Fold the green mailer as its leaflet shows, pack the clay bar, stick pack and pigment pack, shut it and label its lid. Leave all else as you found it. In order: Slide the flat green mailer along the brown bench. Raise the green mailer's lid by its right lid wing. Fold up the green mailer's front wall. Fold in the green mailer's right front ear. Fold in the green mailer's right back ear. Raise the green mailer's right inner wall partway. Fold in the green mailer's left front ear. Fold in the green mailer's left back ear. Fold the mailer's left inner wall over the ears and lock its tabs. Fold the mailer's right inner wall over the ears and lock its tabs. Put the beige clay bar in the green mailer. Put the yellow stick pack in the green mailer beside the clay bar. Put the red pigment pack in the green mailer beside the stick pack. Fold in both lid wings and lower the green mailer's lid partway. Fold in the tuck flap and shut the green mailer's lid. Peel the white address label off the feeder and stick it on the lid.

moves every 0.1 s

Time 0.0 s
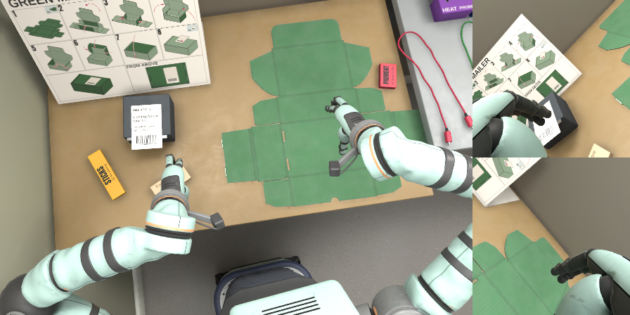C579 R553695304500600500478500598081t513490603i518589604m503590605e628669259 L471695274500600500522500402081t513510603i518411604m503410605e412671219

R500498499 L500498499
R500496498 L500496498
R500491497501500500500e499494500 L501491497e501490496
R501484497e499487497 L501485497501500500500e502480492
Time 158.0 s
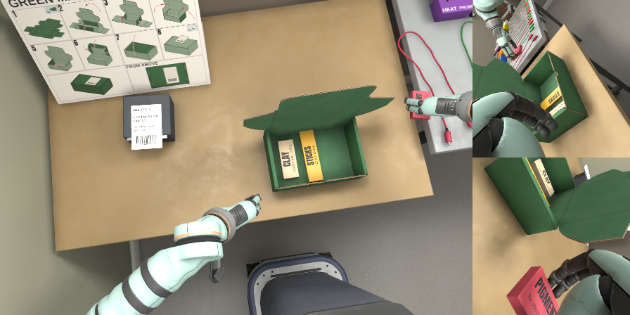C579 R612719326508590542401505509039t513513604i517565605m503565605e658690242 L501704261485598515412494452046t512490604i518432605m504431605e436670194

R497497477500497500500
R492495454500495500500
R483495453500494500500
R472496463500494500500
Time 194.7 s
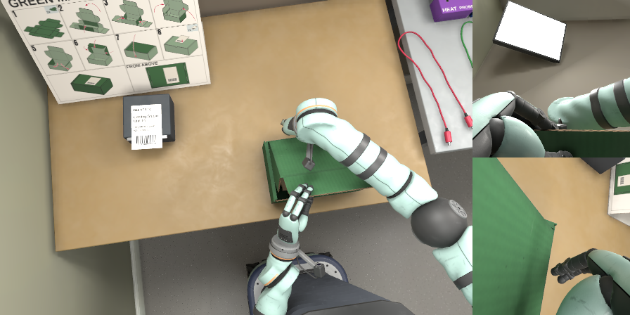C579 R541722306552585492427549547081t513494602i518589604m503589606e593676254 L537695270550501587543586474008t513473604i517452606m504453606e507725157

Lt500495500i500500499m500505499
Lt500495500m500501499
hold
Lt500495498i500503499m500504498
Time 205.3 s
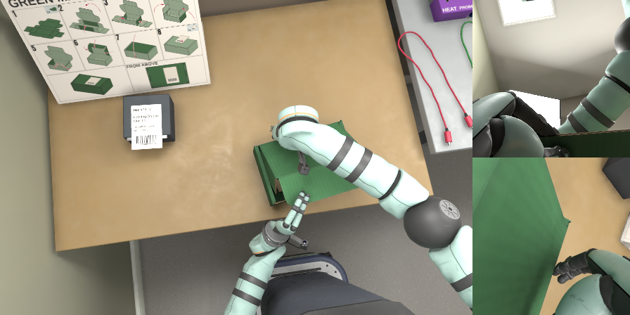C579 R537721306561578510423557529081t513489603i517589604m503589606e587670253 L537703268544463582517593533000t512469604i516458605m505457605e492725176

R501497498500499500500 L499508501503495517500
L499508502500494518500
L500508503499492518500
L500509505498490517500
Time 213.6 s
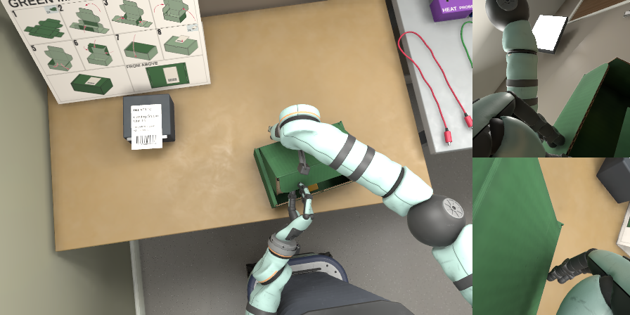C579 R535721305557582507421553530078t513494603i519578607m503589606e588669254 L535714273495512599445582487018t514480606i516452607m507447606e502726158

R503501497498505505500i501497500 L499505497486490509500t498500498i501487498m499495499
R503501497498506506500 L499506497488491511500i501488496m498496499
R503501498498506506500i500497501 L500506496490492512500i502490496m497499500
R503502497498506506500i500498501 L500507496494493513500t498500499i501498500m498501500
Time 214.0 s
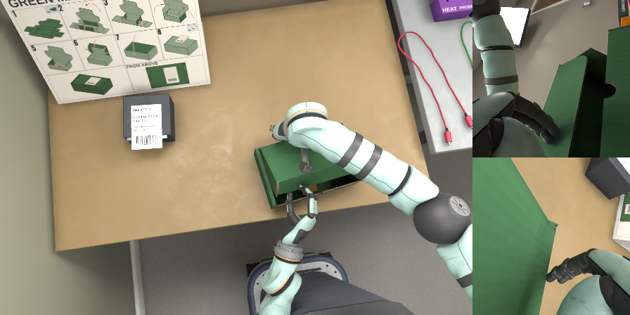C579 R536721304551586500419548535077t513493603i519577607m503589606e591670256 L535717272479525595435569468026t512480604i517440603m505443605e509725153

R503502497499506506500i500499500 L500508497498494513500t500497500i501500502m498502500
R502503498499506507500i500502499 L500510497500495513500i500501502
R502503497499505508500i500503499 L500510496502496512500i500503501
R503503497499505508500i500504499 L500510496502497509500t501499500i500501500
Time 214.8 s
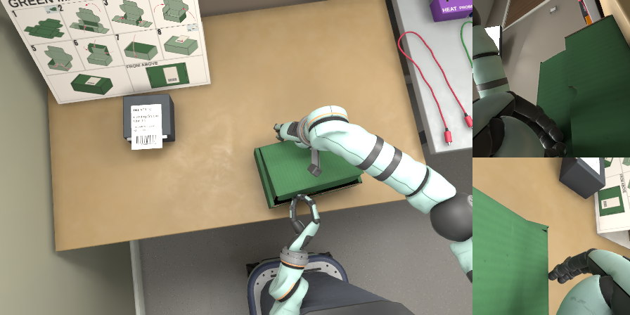C579 R537723303531595493417531547079t514493602i518581606m503589606e603678257 L535724268466515593424553463000t514463600i517452602m503450603e516723148

R502504498501505508500i500499501 L497497489i500493503m500494502
R502504498502505509500i500503500 L493495483i501490504m500492503
R502504498503504510500i500506499 L489494479500500500500i500496501m500497501
R502504497503503509500i500507498 L483493478i500499500m501500500
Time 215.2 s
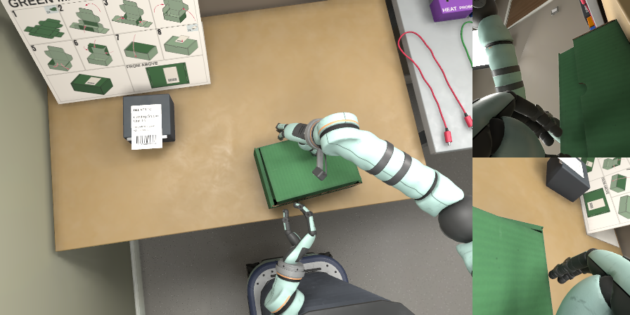C579 R537725302519598494417519552081t514493602i518585605m503589606e609683256 L532722261466515593424553463021t512476604i518443606m503443606e514721141

R501504497504503509500 L480494481i500501499m500501499
R501504498504502508500i500503499 L486496489
R502503499504501506500 Li500501500m500501500
R502503499503501505500
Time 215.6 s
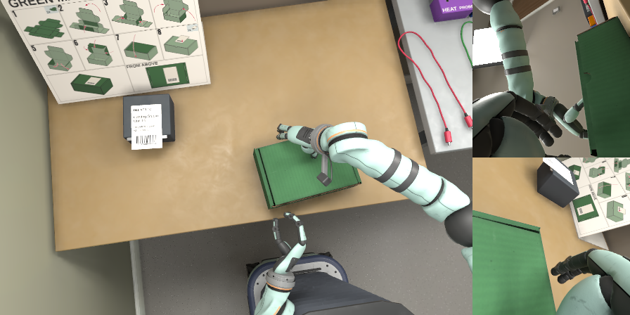C579 R537726302509600498417509555081t515493603i518589604m503589606e615688254 L527721257466515593424553463020t512477604i518444605m503444605e509720136

R501502499502501504500
hold
hold
R500501499501500501500
hold
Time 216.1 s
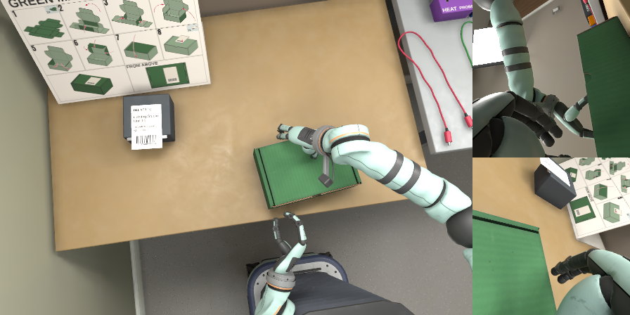C579 R537727302507600500417506555081t515493603i518589604m503589606e616689253 L527721257466515593424553463020t512477604i518444606m504444605e509720136

Rt501501500 L500500499
L499500499
hold
hold
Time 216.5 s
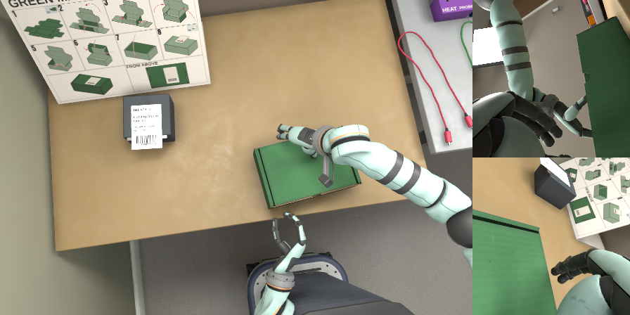C579 R537727302507600500417506555081t515493602i518589604m503589606e616689253 L527721257466515593424553463020t512477604i518444606m504444605e509720136

hold
Rt500502500
hold
hold
Rt500502501
hold
hold
hold
Rt500502500
hold
hold
Rt499502500
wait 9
Rt498502500
hold
hold
hold
hold
Rt498502501
hold
hold
hold
hold
hold
hold
hold
Rt498502500
hold
hold
hold
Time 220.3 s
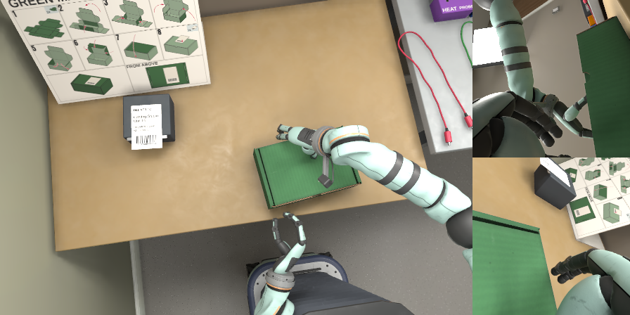C579 R537727302507600500417506555081t513493603i518589604m503589606e616689253 L527721257466515593424553463020t512477604i518444606m504444605e509720136

hold
hold
hold
hold
hold
Rt497502500
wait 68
Rt498502500
hold
hold
R501495500 L481500508500499493500t500503500i500497500m500497500
R502488500 L460500517501498486500t500507500i500494500m500494500
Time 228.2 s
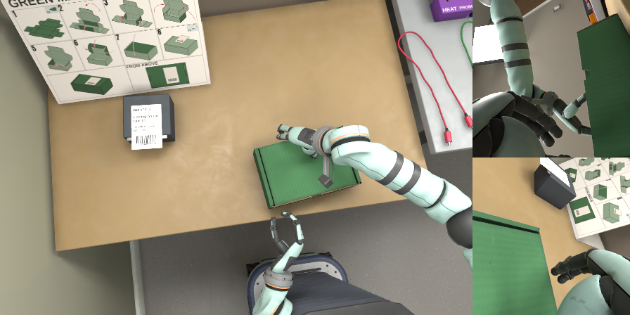C579 R537726302507600500417506555081t512494603i518589604m503589606e616689253 L523721258466517593426557463021t512477604i518444606m504444605e507720137

R505476500t500498501 L453500520501497484500
R511467501500499501500t501496501 L453500519501497485500
R524474502500493504500 L454501519501497485500
R537487502501486507500t501497500 L455500519501496484500
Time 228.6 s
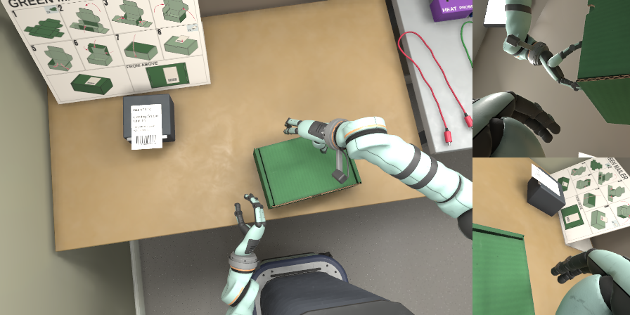C579 R542716303504600500414503551081t512491603i518589604m503589606e623686255 L502722268467523592443573462032t512483604i518438606m504438605e497723145

R545495504501483508500 L455500519501496484500
R547499505501482508500 L455500519501496484500
R547500505501482508500 L454501520501496484500
R546500504501483508500 L453501520501497484500
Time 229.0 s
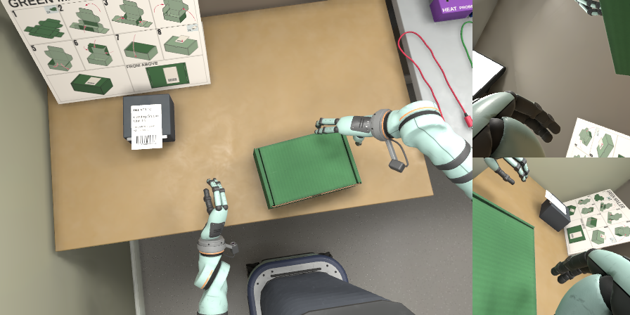C579 R562715305491600502404491527081t513489603i518589604m503589606e640689251 L482723276469529591465585461033t512484604i518438606m504438605e489724155

R546500504501483508500 L453501519501497484500
R546500505501483508500 L453501519501496484500
R546499505501482508500 L454501519501496484500
R543499505501483508500 L455502519500497485500
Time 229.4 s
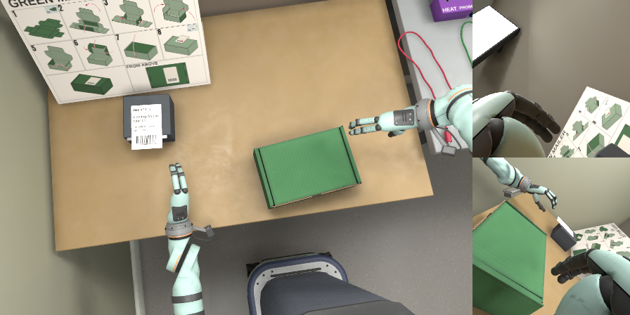C579 R582715308478598500402478500081t513489603i518589604m503589606e649688248 L461724285473534590488592462033t512484604i518438606m504438605e480722165

R526499503500490505500 L457507520497497487500
R508499500 L463512519494497490500
L478508511495498495500
L492502502
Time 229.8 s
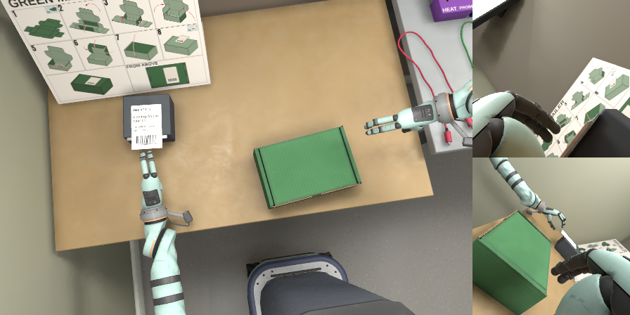C579 R588715309474596498404473491081t513489603i518589604m503589606e650687248 L446729293476543587503590457033t512484604i518438606m504438605e472719174

hold
hold
hold
hold
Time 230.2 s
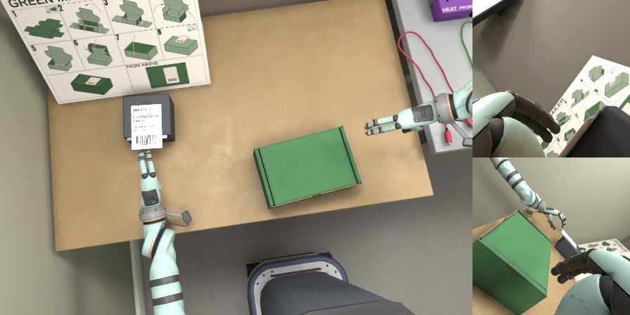C579 R588715309474596498404474492081t513489603i518589604m503589606e650687248 L446729293476543587503590456033t512484604i518438606m504438605e472719174

R499499499
R499500499
hold
L501498499
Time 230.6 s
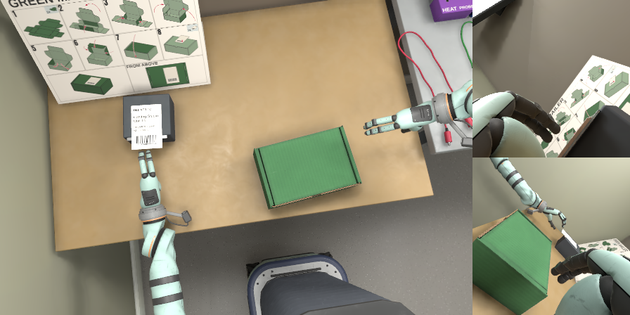C579 R588715309474596498404474492081t513489603i518589604m503589606e650687248 L446729293476543587503590456033t512484604i518438606m504438605e472719174

R500498499
hold
L500498502t501494500i500506500m500505500
L500499508
L499499512i500506500m500505500
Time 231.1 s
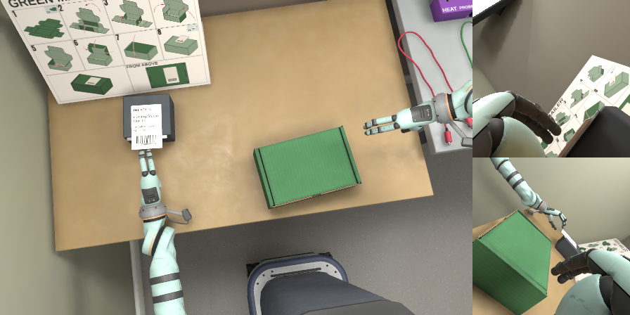C579 R588715309474596498404474492081t513489603i518589604m503589606e650687249 L446729295476543587503590456025t513480604i518442606m504442605e472719176

L499498514t500496500i500506500m500505500
L500498513t500496500i500506500m500505500
L500498513t500496500i500506500m500505500
L500498510t500496500i500506500m500505500
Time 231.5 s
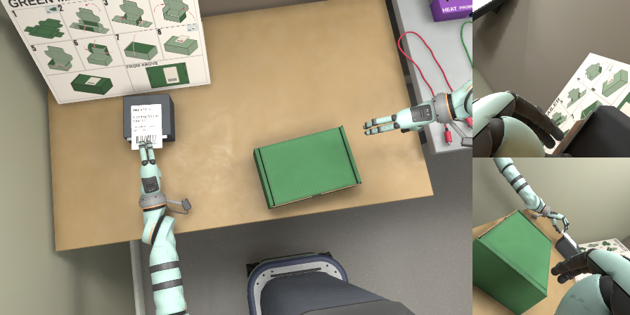C579 R588715309474596498404474492081t513489603i518589604m503589606e650687249 L445729301476543587503590456015t513475604i518449606m504447605e472717183

Lt500496500i500506500m500505500
Lt500496500i500507500m500505500
Lt500495500i500502499m500506500
L500499499t500495500m500506500
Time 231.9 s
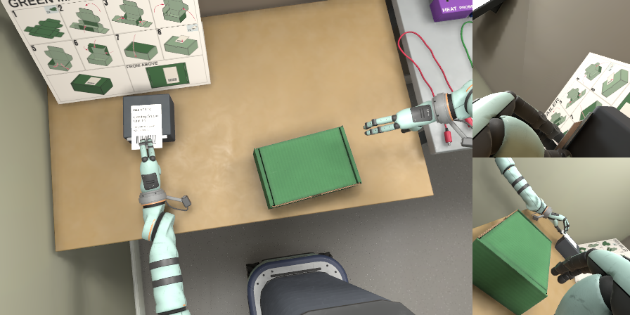C579 R588715309474596498404474492081t513489603i518589604m503589606e650687249 L445729302476543587503590456005t513471605i518453607m504453606e472717184

Lt500495500m500505500
Lt500495500m500501499
Lt500495500
Lt501489496i499508498m500506497
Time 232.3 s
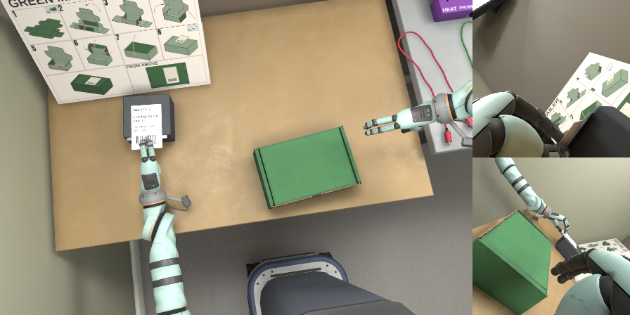C579 R588715309474596498404474492081t513489603i518589604m503589606e650687249 L445729302476543587503590456001t513467605i518453605m504454606e472717184

Lt502479489i499515493m501511495
L500496499501500500500t504472483i498521489m501515493
L500492500504500500500m501515492
L501488500507500500500t503474485i497518490
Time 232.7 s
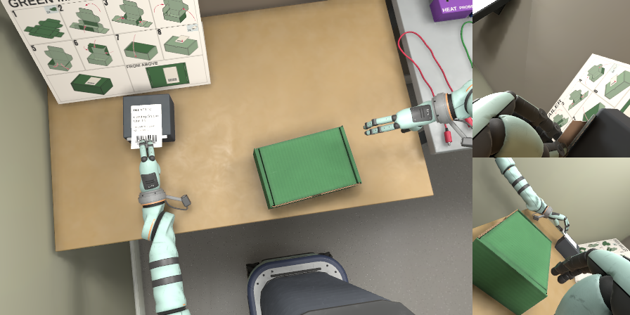C579 R588715309474596498404474492081t513489603i518589604m503589606e650687249 L445727303476540588503591459000t514464603i519456604m503456606e472717184

L500484501508500500500m501512493
L500479502507500500500
L500476503505500500500
L500473504
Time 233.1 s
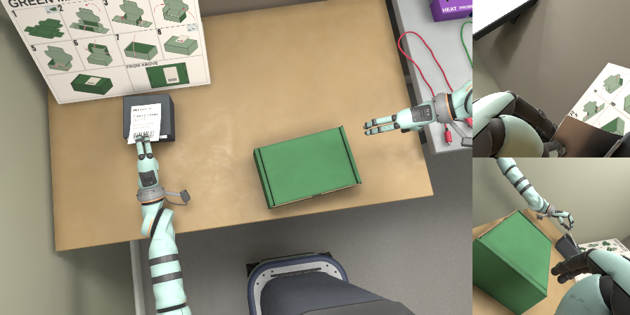C579 R588715309474596498404474492081t513489603i518589604m503589606e650687248 L445719304476531592502595468000t513463603i518456604m503456605e472717186

L500472503501500500500
L500470501
L500467499
L501472497
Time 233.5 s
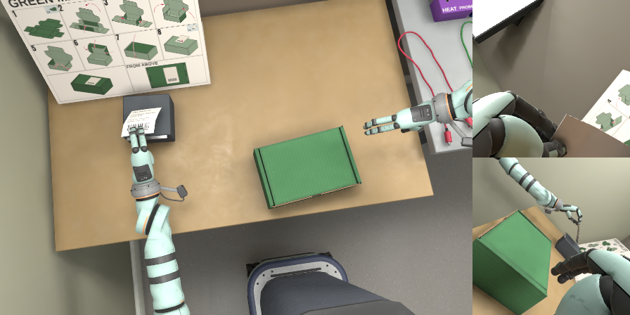C579 R588715309474596498404474492081t513489603i518589604m503589606e650687249 L445706305476531592503595469000t513463603i518456604m503456605e471716186

L501486497
Lt503476486i499518490m501512493
hold
hold
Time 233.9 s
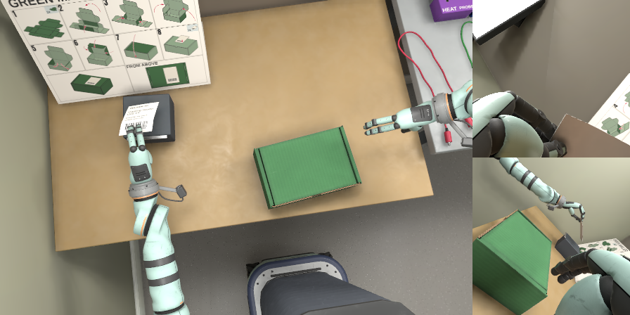C579 R588715309474596498404474492081t513489603i518589604m503589606e650687249 L445703305476531592503595469000t513463603i517456604m503457605e472716186

hold
Le505501504
L500498499e509503505
Le509503505
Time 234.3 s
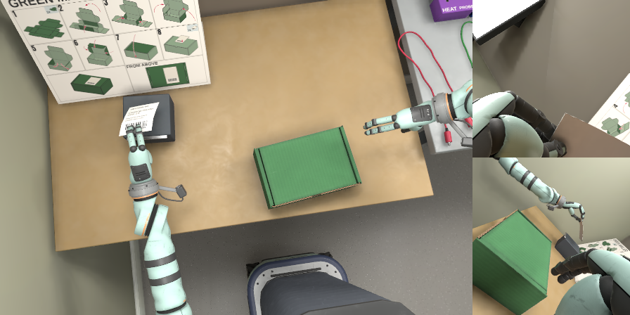C579 R588715309474596498404474492081t513489603i518589604m503589606e650687248 L445703305476531592502595469000t513462603i517455605m503457605e474717187

Le509503505
Le510503505
Le510503506
Lt503477487i499519489e511503506
